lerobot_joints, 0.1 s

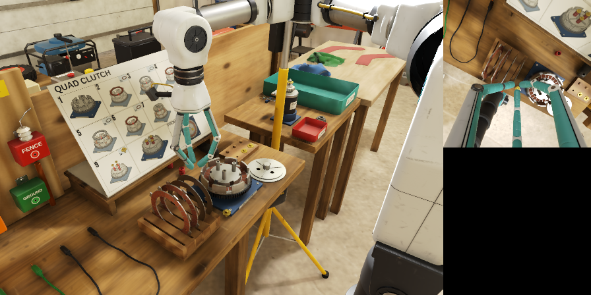R joints 93 34 -96 103 -89 85 -18, 455 -49 157, -1 0 -100, -4 -100 1, 12, tips 0 -13 199, 11 6 199, -10 6 199. Torso joints 431. Base. Camera 59 414 591, 48 -69 -54, -82 -57 0
{"j1.pos": 93.2, "j2.pos": 33.7, "j3.pos": -96.2, "j4.pos": 103.2, "j5.pos": -88.8, "j6.pos": 85.4, "j7.pos": -18.5, "grip.pos": 7, "thumb_x.pos": 0.0, "thumb_y.pos": -12.6, "thumb_z.pos": 199.2, "index_x.pos": 10.6, "index_y.pos": 6.2, "index_z.pos": 199.3, "middle_x.pos": -10.5, "middle_y.pos": 6.0, "middle_z.pos": 199.4, "t1.pos": 431.2, "forward.pos": 0.0, "left.pos": 0.0, "turn_left.pos": 0.0}

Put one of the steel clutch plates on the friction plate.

{"j1.pos": 92.2, "j2.pos": 33.0, "j3.pos": -96.6, "j4.pos": 103.0, "j5.pos": -90.0, "j6.pos": 84.2, "j7.pos": -17.4, "grip.pos": 7, "thumb_x.pos": 0.0, "thumb_y.pos": -12.8, "thumb_z.pos": 199.3, "index_x.pos": 10.4, "index_y.pos": 6.2, "index_z.pos": 199.4, "middle_x.pos": -10.4, "middle_y.pos": 5.8, "middle_z.pos": 199.4, "t1.pos": 431.2, "forward.pos": 0.0, "left.pos": -0.1, "turn_left.pos": 0.0}
